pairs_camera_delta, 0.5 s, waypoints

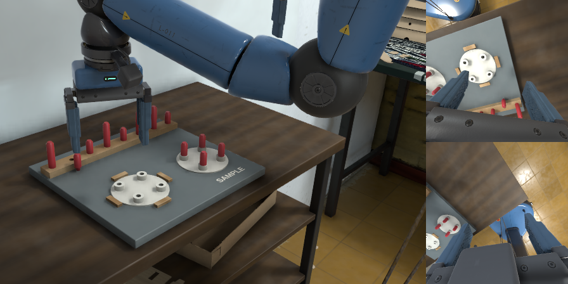R 177 -228 1028, -5 89 45, 94 -11 33, 94. L -159 -5 790, -5 89 45, -94 11 -33, 94. Base. Camera 493, 5 -89 -45

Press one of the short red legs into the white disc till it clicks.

R: position x=+0 y=+0 z=+1 | L: position x=-29 y=+3 z=+38 rotation rx=-1.5 ry=+24.8 rz=+12.5 grip=-40 | base forward=+0 left=+0 turn_left=+0.0
